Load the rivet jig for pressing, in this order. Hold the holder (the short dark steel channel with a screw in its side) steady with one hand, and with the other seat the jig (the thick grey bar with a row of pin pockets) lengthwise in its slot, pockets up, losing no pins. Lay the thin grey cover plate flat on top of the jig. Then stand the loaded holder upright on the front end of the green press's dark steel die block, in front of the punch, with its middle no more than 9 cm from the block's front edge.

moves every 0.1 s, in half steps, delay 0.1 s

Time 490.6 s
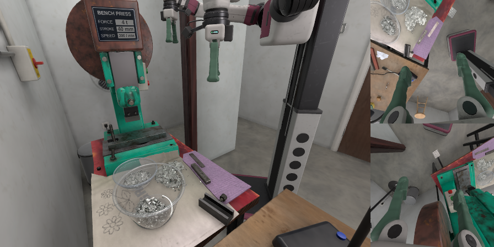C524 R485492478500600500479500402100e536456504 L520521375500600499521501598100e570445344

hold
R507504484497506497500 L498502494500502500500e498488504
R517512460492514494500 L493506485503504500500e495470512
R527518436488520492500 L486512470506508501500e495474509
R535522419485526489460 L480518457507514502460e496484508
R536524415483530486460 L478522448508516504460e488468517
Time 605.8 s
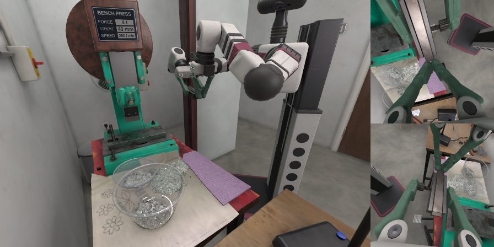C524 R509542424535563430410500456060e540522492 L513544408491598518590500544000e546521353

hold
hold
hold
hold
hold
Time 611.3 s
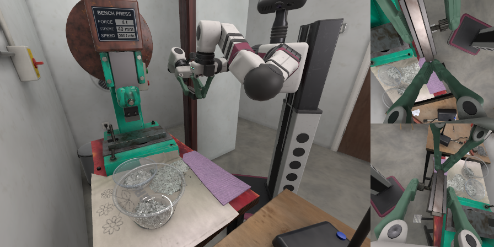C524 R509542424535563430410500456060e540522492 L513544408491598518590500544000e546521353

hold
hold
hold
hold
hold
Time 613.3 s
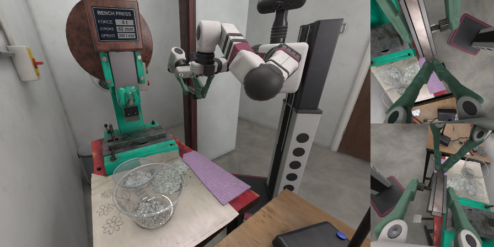C524 R509542424535563430410500456060e540522492 L513544408491598518590500544000e546521353

E392411
E394413
E415430
E448458
hold
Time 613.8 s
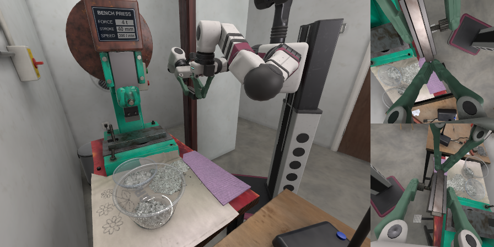C524 R509542424535563430410500456060e540522492 L513544408491598518590500544000e546521353

hold
hold
hold
hold
hold
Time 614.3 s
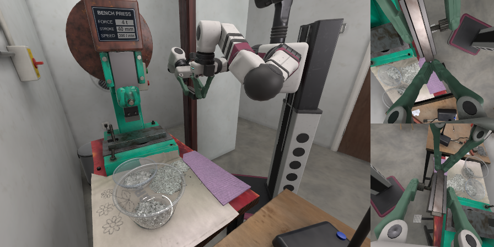C524 R509542424535563430410500456060e540522492 L513544408491598518590500544000e546521353

hold
hold
hold
hold
hold
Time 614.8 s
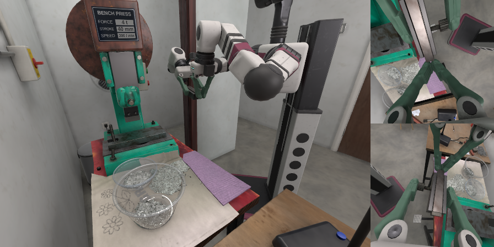C524 R509542424535563430410500456060e540522492 L513544408491598518590500544000e546521353

hold
hold
hold
hold
hold
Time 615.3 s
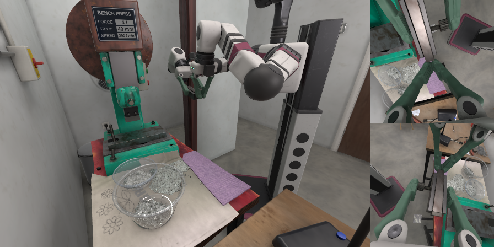C524 R509542424535563430410500456060e540522492 L513544408491598518590500544000e546521353

hold
hold
hold
hold
hold
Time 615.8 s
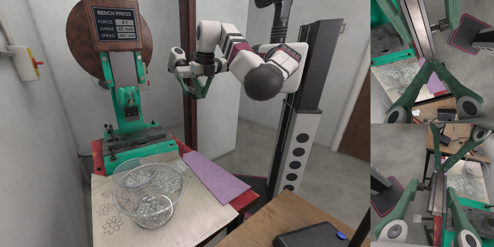C524 R509542424535563430410500456060e540522492 L513544408491598518590500544000e546521353

hold
hold
hold
hold
hold
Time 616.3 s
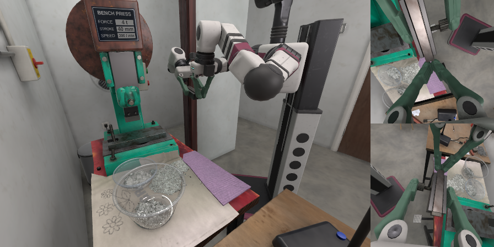C524 R509542424535563430410500456060e540522492 L513544408491598518590500544000e546521353

hold
hold
hold
hold
hold
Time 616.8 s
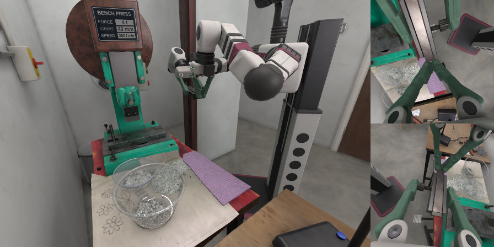C524 R509542424535563430410500456060e540522492 L513544408491598518590500544000e546521353

hold
hold
hold
hold
hold
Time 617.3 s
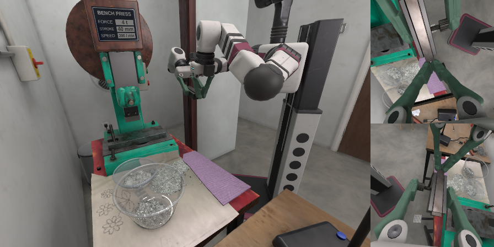C524 R509542424535563430410500456060e540522492 L513544408491598518590500544000e546521353

hold
hold
hold
hold
hold
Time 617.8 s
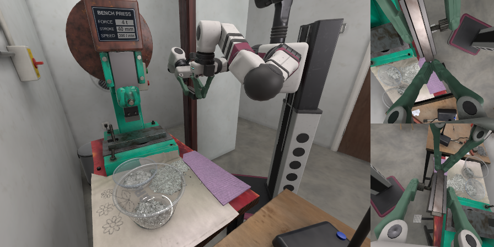C524 R509542424535563430410500456060e540522492 L513544408491598518590500544000e546521353

hold
hold
hold
hold
hold
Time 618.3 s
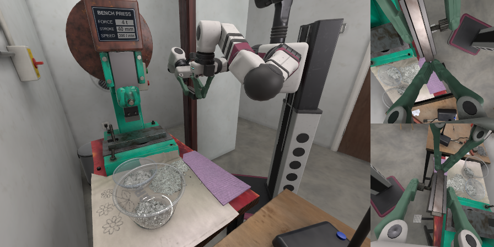C524 R509542424535563430410500456060e540522492 L513544408491598518590500544000e546521353

hold
hold
hold
hold
hold
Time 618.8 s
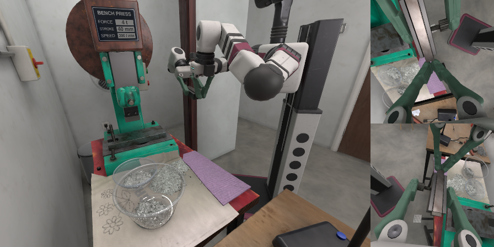C524 R509542424535563430410500456060e540522492 L513544408491598518590500544000e546521353

hold
hold
hold
hold
hold
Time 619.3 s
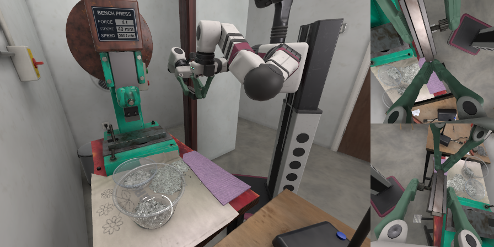C524 R509542424535563430410500456060e540522492 L513544408491598518590500544000e546521353

hold
hold
hold
hold
hold
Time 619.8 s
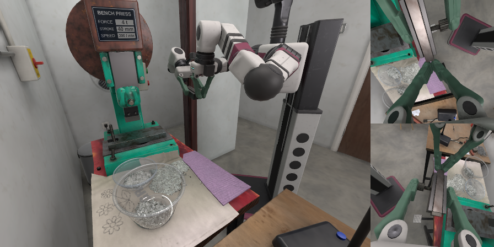C524 R509542424535563430410500456060e540522492 L513544408491598518590500544000e546521353

hold
hold
hold
hold
hold
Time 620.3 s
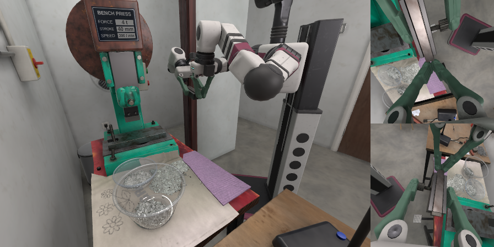C524 R509542424535563430410500456060e540522492 L513544408491598518590500544000e546521353

hold
hold
hold
hold
hold
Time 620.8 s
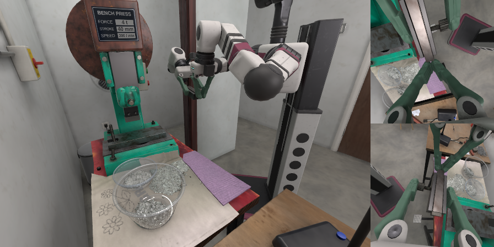C524 R509542424535563430410500456060e540522492 L513544408491598518590500544000e546521353

hold
hold
hold
hold
hold
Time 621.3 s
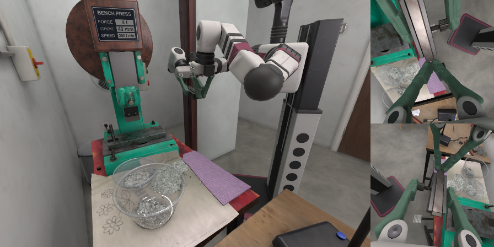C524 R509542424535563430410500456060e540522492 L513544408491598518590500544000e546521353

hold
hold
hold
hold
hold
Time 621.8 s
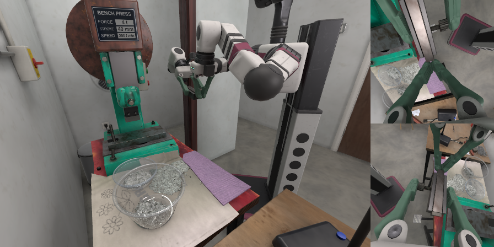C524 R509542424535563430410500456060e540522492 L513544408491598518590500544000e546521353

hold
hold
hold
hold
hold
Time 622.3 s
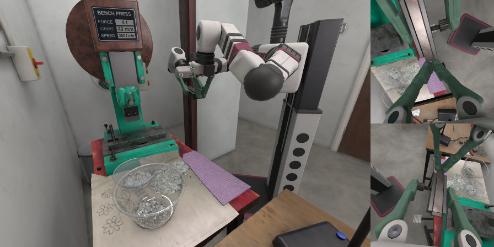C524 R509542424535563430410500456060e540522492 L513544408491598518590500544000e546521353

hold
hold
hold
hold
hold
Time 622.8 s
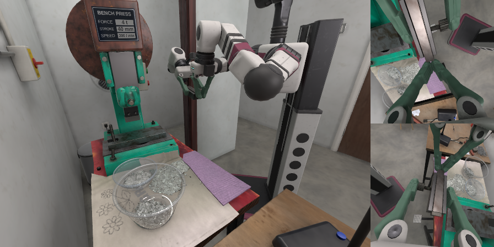C524 R509542424535563430410500456060e540522492 L513544408491598518590500544000e546521353

hold
hold
hold
hold
hold
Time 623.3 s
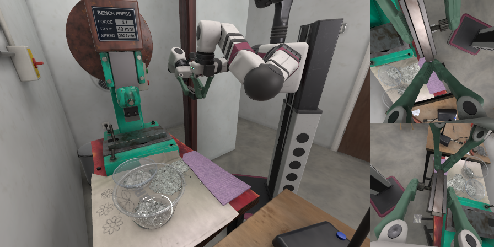C524 R509542424535563430410500456060e540522492 L513544408491598518590500544000e546521353

hold
hold
hold
hold
hold
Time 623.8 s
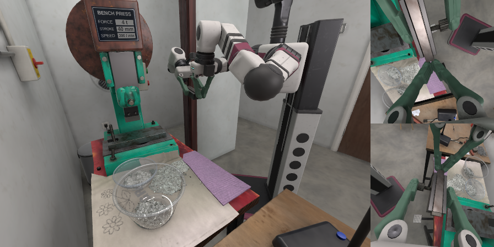C524 R509542424535563430410500456060e540522492 L513544408491598518590500544000e546521353

hold
hold
hold
hold
hold
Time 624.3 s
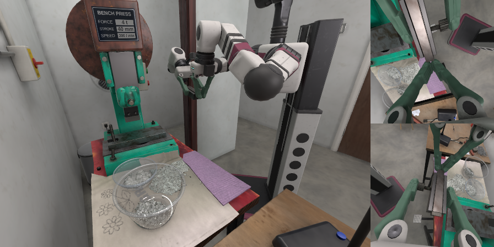C524 R509542424535563430410500456060e540522492 L513544408491598518590500544000e546521353

hold
hold
hold
hold
hold
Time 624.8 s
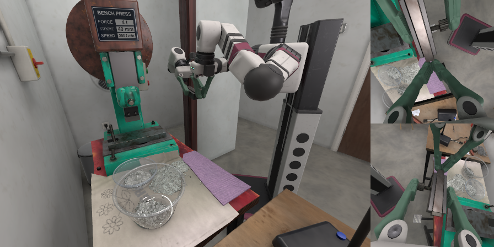C524 R509542424535563430410500456060e540522492 L513544408491598518590500544000e546521353

hold
hold
hold
hold
hold
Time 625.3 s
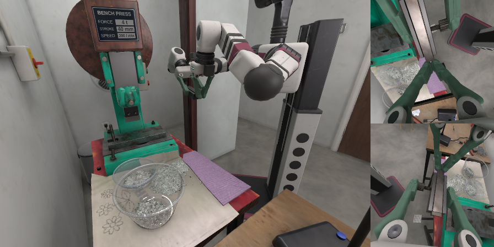C524 R509542424535563430410500456060e540522492 L513544408491598518590500544000e546521353

hold
hold
hold
hold
hold
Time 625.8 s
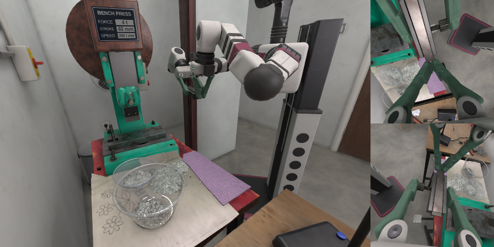C524 R509542424535563430410500456060e540522492 L513544408491598518590500544000e546521353

hold
hold
hold
hold
hold
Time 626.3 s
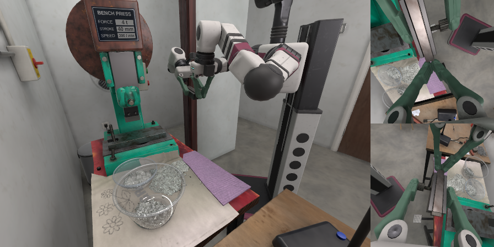C524 R509542424535563430410500456060e540522492 L513544408491598518590500544000e546521353

hold
hold
hold
hold
hold
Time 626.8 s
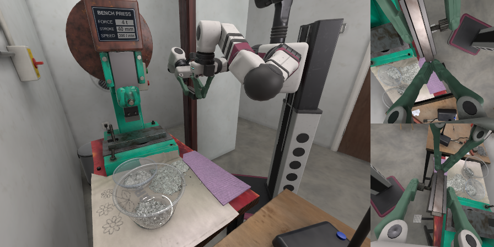C524 R509542424535563430410500456060e540522492 L513544408491598518590500544000e546521353

hold
hold
hold
hold
hold
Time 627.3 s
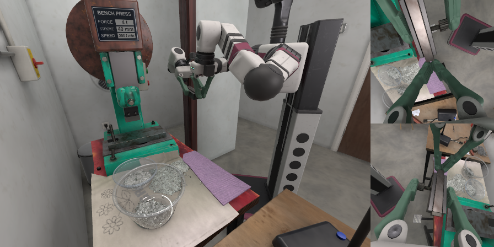C524 R509542424535563430410500456060e540522492 L513544408491598518590500544000e546521353

hold
hold
hold
hold
hold
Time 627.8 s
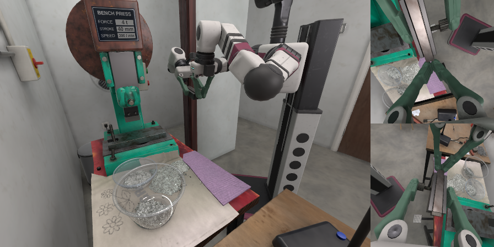C524 R509542424535563430410500456060e540522492 L513544408491598518590500544000e546521353

hold
hold
hold
hold
hold
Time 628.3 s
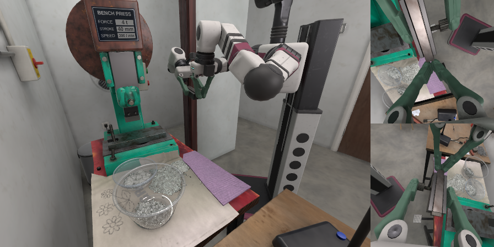C524 R509542424535563430410500456060e540522492 L513544408491598518590500544000e546521353

hold
hold
hold
hold
hold
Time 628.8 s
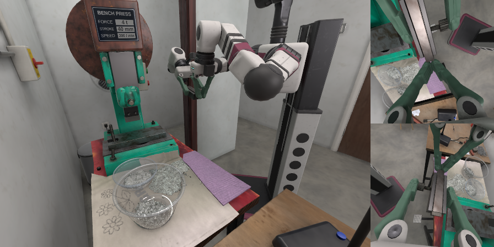C524 R509542424535563430410500456060e540522492 L513544408491598518590500544000e546521353

hold
hold
hold
hold
hold
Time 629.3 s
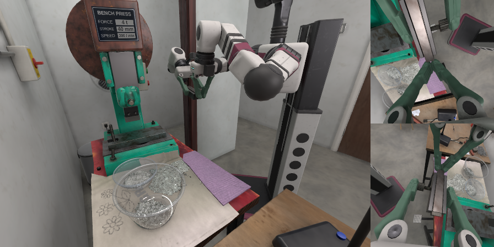C524 R509542424535563430410500456060e540522492 L513544408491598518590500544000e546521353

hold
hold
hold
L501498504
hold
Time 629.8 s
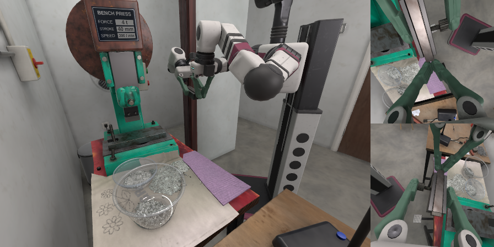C524 R509542424535563430410500456060e540522492 L513544408491598518590500544000e546522353

L499498504
L502498500
L507496489498500500500
L514492475
R500492502498504500500 L517480463497500497500
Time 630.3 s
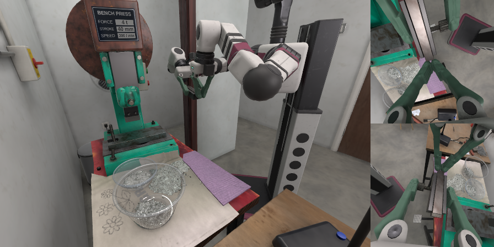C524 R509542424535562430410500456060e540522492 L513543407492598517590500544000e549517350

R495490503496510499500 L514468458497500497500
R488488505494516499500 L510458459496500499500
R484484508492520498500 L507454463496500499500
R481480510490524498500 L505454464497500497500
R479480509490528498500 L505456464497500497500
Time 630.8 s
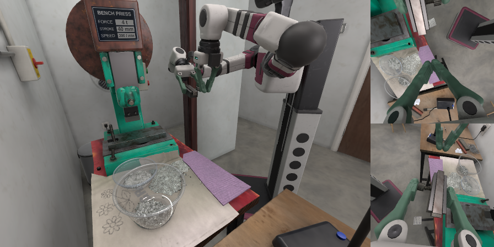C524 R506539425526559423405500468060e540529495 L516533396493599513590500544000e562497346

R478480507490528500500 L505464470496500499500
R476478506492528500500 L505474481
R472478506494530499500 L502486490498500500500
R470480505494530499500
R468478505496530501500
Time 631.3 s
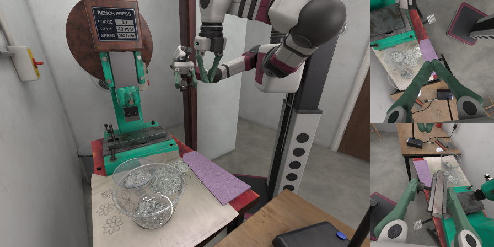C524 R498534427503553415400501496060e542536498 L517526390494599511590500544000e565492346

R466478504498530501500
R467478502500530500500
R467476502500530500500
R467476502500530502500
R468478503500528502500
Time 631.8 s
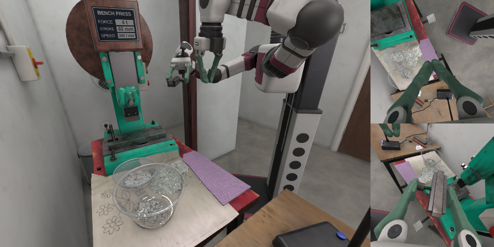C524 R488529428479552417403501525060e541535498 L517526390495599511590500544000e565492346

R471480501500526502500
R475482502500522502500
R483486502500516500500
R489488503500512502500
R497492503500506502500
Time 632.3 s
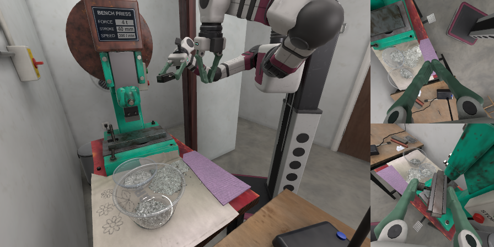C524 R481525428462552424411501545060e541533497 L517526390495599511590500544000e565492346

hold
hold
hold
hold
hold
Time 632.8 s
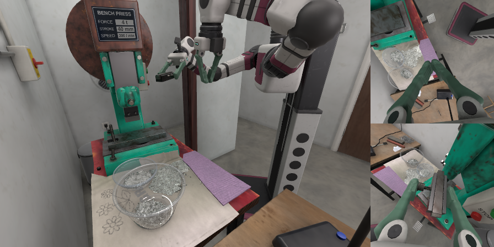C524 R481525428461552424411501546060e541533497 L517526390495599511590500544000e565493346

hold
R504496501
hold
hold
hold
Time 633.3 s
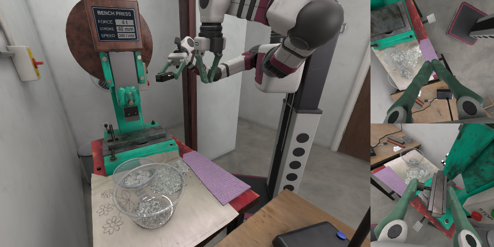C524 R481525428461552424411501546060e541533497 L517526390495599511590500544000e565493346

hold
hold
hold
R502500500 L502500500
R502508500e500510500 L502508500e500510500
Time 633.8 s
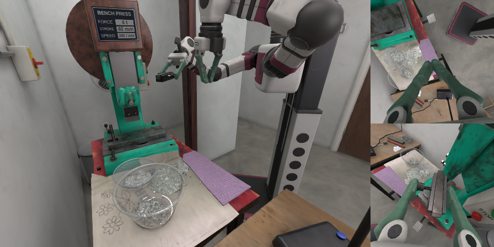C524 R481525428461552424411501546060e541533497 L517526390495599511590500544000e565493346

R502518500e500522500 L502522500e500524500
R501528502e498532501 L502532500e500534500
R501538502e500540500 L502540500e504536501
R501546502e502548499 L502550500e508532500
R504542501e502544499 L504546501e506534499
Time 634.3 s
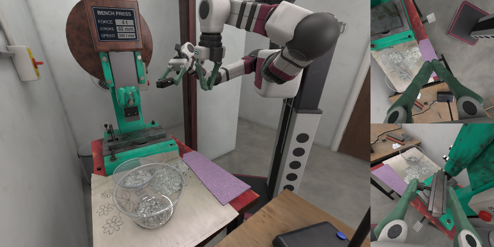C524 R481534428461552424411501546060e541543497 L517535390495599511590500544000e566501346

R504538501e500542500 L504540501e504536501
R502536500e500540500 L502538500e502540500
R501536502e500540500 L502538500e500540500
R501534502e500538500 L502536500e498540500
R501534502e500538500 L502538500e500540500
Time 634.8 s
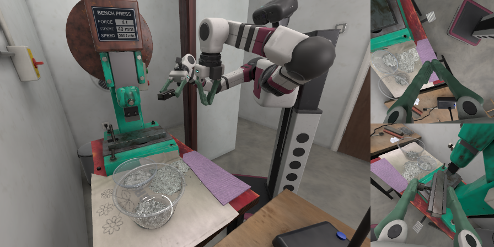C524 R481546428461552424411501546060e542555497 L517547390495599511590500544000e566512346

R502536500e500540500 L502540500e500540500
R502536500e500540500 L504540501e500540500
R504536501e500540500 L504538501e500542500
R503538503e500542500 L502540500e500542500
R501538502e500542500 L502540500e500542500
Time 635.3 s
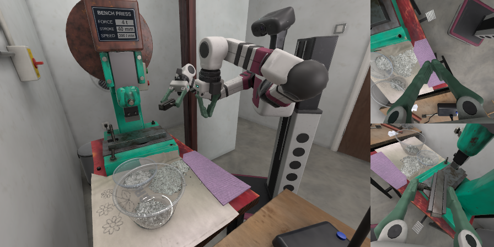C524 R481557428461552424411501546060e542566497 L517558390495599511590500544000e566523346

R502536500e500538500 L502538500e498544500
R502536500e500540500 L502540500e498542500
R502536500e500540500 L502540500e500542500
R501530502e498536501 L502534500e496546501
R503520503e496526501 L502522500e490546500
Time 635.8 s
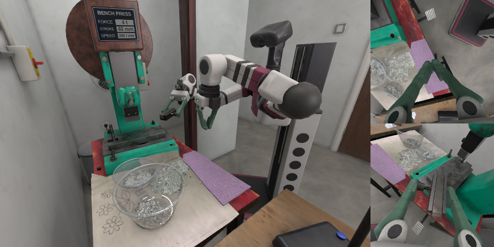C524 R481569428461552424411501546060e541577497 L517570390495599511590500544000e566535346

R504510501 L502512500e494526501
hold
hold
hold
hold
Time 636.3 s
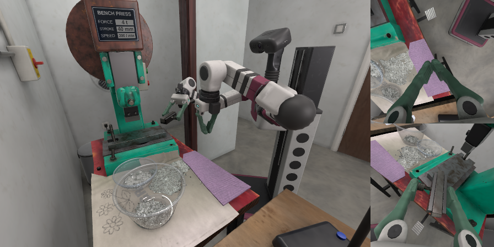C524 R481571428461552424411500546060e541579497 L517572390495599511590500544000e565539346

hold
R501496502
L502498500
hold
R502496500
